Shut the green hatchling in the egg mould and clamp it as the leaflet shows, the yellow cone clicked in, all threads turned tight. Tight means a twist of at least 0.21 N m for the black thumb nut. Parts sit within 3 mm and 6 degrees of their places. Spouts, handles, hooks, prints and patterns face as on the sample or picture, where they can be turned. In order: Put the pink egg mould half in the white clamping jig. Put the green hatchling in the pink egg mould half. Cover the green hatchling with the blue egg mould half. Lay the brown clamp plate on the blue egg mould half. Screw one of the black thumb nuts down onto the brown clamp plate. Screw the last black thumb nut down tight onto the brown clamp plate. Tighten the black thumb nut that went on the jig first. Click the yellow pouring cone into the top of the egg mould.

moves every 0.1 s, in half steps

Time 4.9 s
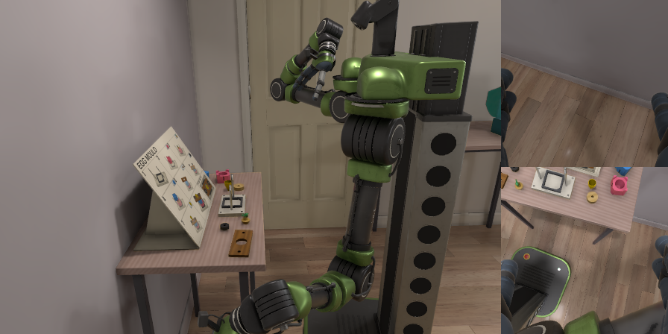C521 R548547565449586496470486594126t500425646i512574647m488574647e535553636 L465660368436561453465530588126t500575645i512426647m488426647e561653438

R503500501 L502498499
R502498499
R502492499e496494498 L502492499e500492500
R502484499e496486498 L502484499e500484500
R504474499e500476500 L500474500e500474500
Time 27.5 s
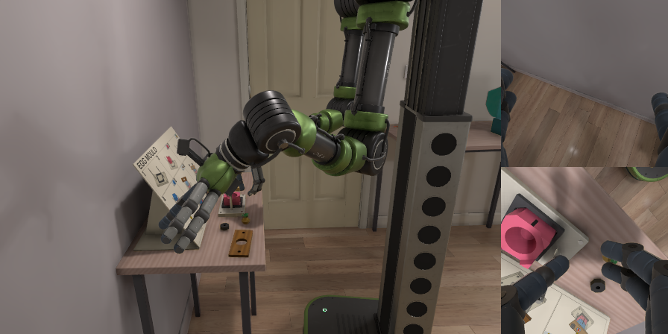C521 R492619510488599495569505428028t500478645i512523646m488523646e580565552 L465572368436561453464531588126t500575645i512426647m488426647e561564438

R492510412506548477500t500506498i500495499m500495499
R487518437506532479500t500498501i500500501m500500501
R491526465503518486500
R497526485
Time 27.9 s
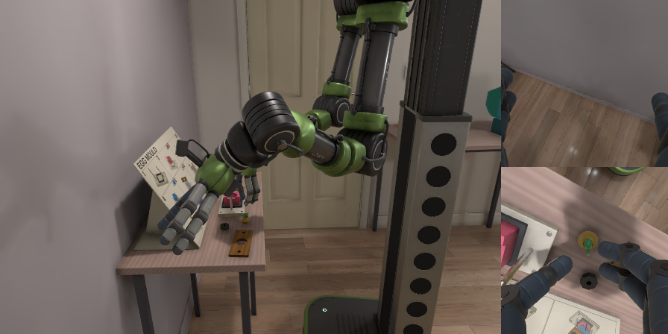C521 R491621497498600500552501414025t500479645i512521647m488521647e566561539 L465572368436561453465530588126t500575645i512426647m488426647e561564438

hold
R503508501t500499500
hold
hold
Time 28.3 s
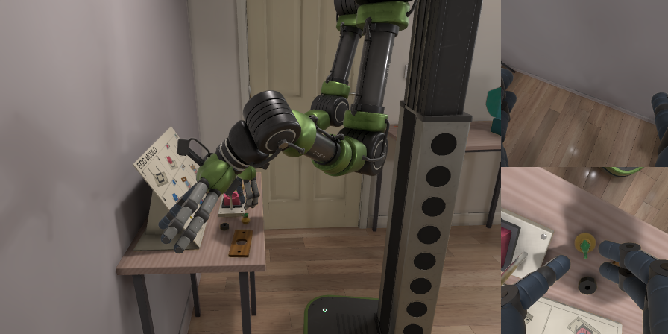C521 R491624497499600500551501414027t500478645i512522647m488522647e565560538 L465572368436561453465530588126t500575645i512426647m488426647e561564438

hold
R500512500499498498500
R497524499499494498500
R497536499
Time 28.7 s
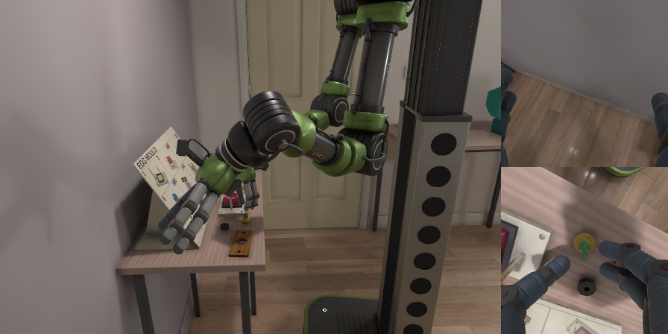C521 R490625497500600500552500414027t500477645i512522647m488522647e565560538 L465572368436561453465530588126t500575645i512426647m488426647e561564438

R500540500
R501538502
R501532502t500504500i500495499m500495499
R501520502t500505500i500494499m500494499
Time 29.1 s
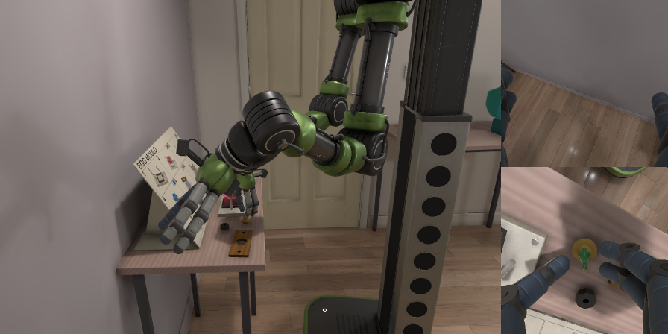C521 R490632497500600500553500415026t500478645i512521647m488521647e564560537 L465572368436561453465530588126t500575645i512426647m488426647e561564438

Rt500505500i500494500m500494500
Rt500505500i500495500m500495500
Rt500505500i500495500m500495500
Rt500505500i500495500m500495500
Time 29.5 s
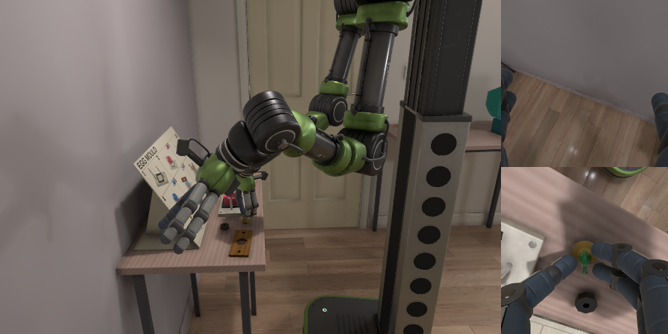C521 R490633497500600500553500415012t500485645i512514647m488514647e563559537 L465572368436561453465530588126t500575645i512426647m488426647e561564438

Rt500505500i500495500m500495500
Rt500505500i500495500m500495500
Rt500505500i500495500m500495500
Rt500501500i500499500m500499500
